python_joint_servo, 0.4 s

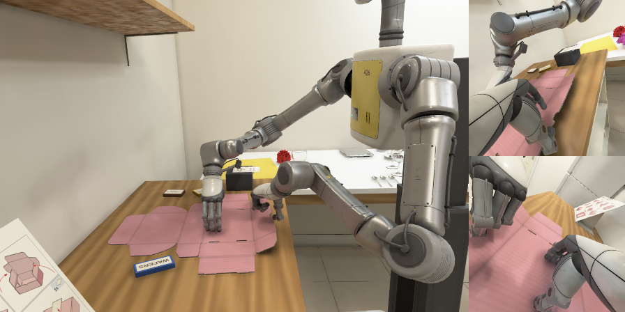R joints 47 30 -59 97 70 -58 -21, 583 12 18, -2 1 -100, 11 99 1, 77, tips 11 4 133, 25 97 136, 6 97 134, -11 99 131. L joints 12 35 -52 133 23 -60 28, 421 22 38, -3 -28 -96, -70 69 -18, 24, tips 15 -22 123, 17 -77 124, 6 -47 81, -11 -43 71. Torso joints 795. Base. Camera 526 1009 489, 0 -97 -25, -100 2 -5
right.servo_j([0.826, 0.530, -1.027, 1.696, 1.213, -1.015, -0.359])
right.gripper.move(0.077)
right.move_thumb(0.011, 0.004, 0.133)
right.move_index(0.025, 0.097, 0.136)
right.move_middle(0.006, 0.097, 0.134)
right.move_ring(-0.011, 0.099, 0.131)
left.servo_j([0.211, 0.602, -0.909, 2.313, 0.398, -1.050, 0.492])
left.gripper.move(0.024)
left.move_thumb(0.015, -0.022, 0.123)
left.move_index(0.017, -0.077, 0.124)
left.move_middle(0.006, -0.047, 0.081)
left.move_ring(-0.011, -0.043, 0.071)
torso.move(0.795)
base.move(0.000, 0.000, 0.000)

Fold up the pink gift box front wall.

right.servo_j([0.815, 0.527, -1.029, 1.676, 1.229, -1.004, -0.386])
right.gripper.move(0.075)
right.move_thumb(0.011, 0.005, 0.134)
right.move_middle(0.007, 0.097, 0.135)
left.servo_j([0.270, 0.579, -0.860, 2.309, 0.385, -1.095, 0.538])
left.gripper.move(0.010)
left.move_thumb(0.016, -0.027, 0.121)
left.move_ring(-0.011, -0.043, 0.072)
